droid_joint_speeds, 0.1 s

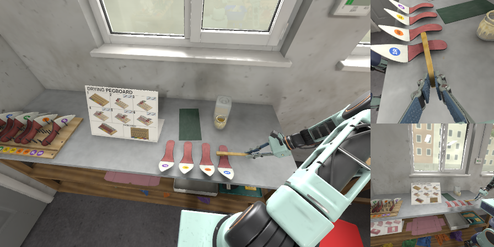R joints 47 62 8 90 30 60 22, 440 -157 45, 4 68 -73, 100 3 9, 13. Torso joints 409. Base. Head 6 49. Camera -2 143 763, 66 7 -75, 10 -99 0

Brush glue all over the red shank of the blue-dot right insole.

[0.06, 0.08, -0.09, -0.28, -0.08, 0.20, 0.01, 0.93, 0.000, 0.000, 0.000, 0.00, 0.00, 0.00]
